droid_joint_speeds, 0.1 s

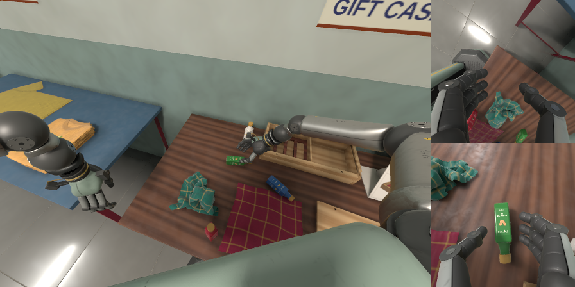R joints 71 60 -100 88 -34 20 137, 565 -251 879, 20 61 -77, 95 -30 1, 57, tips 0 -38 144, 23 36 147, 0 36 147, -23 36 147. L joints 123 58 -132 128 -70 6 -26, 410 301 1015, -1 0 -100, 100 -1 -1, 56, tips 0 38 145, 23 -36 146, 0 -36 146, -23 -36 146. Torso joints 812. Base. Head -12 50. Camera 130 -17 1534, 63 -13 -77, -21 -98 0

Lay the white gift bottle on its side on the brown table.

[0.52, -0.09, -0.08, 0.27, -0.63, -0.63, -0.20, 0.49, 0.000, -0.024, 0.000, 0.000, 0.023, 0.000, 0.000, 0.023, 0.000, 0.000, 0.023, 0.000, -0.01, -0.01, 0.00, -0.01, 0.01, 0.00, 0.00, 0.56, 0.000, 0.000, 0.000, 0.000, 0.000, 0.000, 0.000, 0.000, 0.000, 0.000, 0.000, 0.000, 0.002, 0.000, 0.000, 0.00, 0.00, 0.00]
